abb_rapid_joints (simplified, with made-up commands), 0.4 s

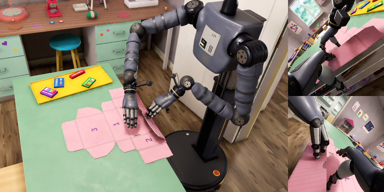R joints 65 26 -99 83 96 -14 -31, 529 55 880, 11 31 -95, 31 89 32, 96, tips 13 -13 121, 21 106 124, 4 106 125, -13 107 122, -28 104 102. L joints -4 13 -41 127 -21 -80 38, 392 61 894, 14 -1 -99, -99 5 -14, 96, tips 15 12 123, 21 -106 124, 4 -108 124, -12 -107 121, -28 -104 102. Torso joints 783. Base. Camera 941 919 1853, -36 -67 -64, -91 42 7
T_ROB_R: MoveAbsJ [64.6,25.6,-98.7,82.6,96.0,-14.3,-31.4], v10, fine, tool0;
T_ROB_R: g_MoveTo 96.0;
T_ROB_R: Set_thumb [13.4,-13.1,120.9];
T_ROB_R: Set_index [21.1,105.7,124.2];
T_ROB_R: Set_middle [4.0,106.4,125.3];
T_ROB_R: Set_ring [-12.5,106.7,121.6];
T_ROB_R: Set_little [-28.1,104.4,102.2];
T_ROB_L: MoveAbsJ [-4.4,13.1,-40.8,127.2,-20.9,-80.1,38.3], v10, fine, tool0;
T_ROB_L: g_MoveTo 96.0;
T_ROB_L: Set_thumb [15.3,12.3,123.0];
T_ROB_L: Set_index [21.0,-105.7,124.2];
T_ROB_L: Set_middle [3.8,-108.2,124.5];
T_ROB_L: Set_ring [-12.4,-106.8,121.3];
T_ROB_L: Set_little [-28.2,-104.4,102.2];
Set_torso [783.3];
Set_base [0.0,0.0,0.0];

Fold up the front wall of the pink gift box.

T_ROB_R: MoveAbsJ [62.6,25.9,-97.1,82.1,98.2,-14.5,-35.3], v20, fine, tool0;
T_ROB_R: Set_thumb [13.8,-15.4,119.9];
T_ROB_R: Set_index [21.1,105.6,124.3];
T_ROB_R: Set_middle [3.9,106.3,125.3];
T_ROB_R: Set_ring [-12.6,106.7,121.6];
T_ROB_L: MoveAbsJ [-10.4,13.2,-42.8,134.1,-26.4,-81.7,37.2], v150, fine, tool0;
T_ROB_L: Set_thumb [15.4,12.4,123.0];
T_ROB_L: Set_index [21.1,-105.6,124.2];
T_ROB_L: Set_middle [3.8,-108.1,125.5];
T_ROB_L: Set_ring [-12.5,-106.9,121.2];
Set_base [-0.1,0.0,0.0];
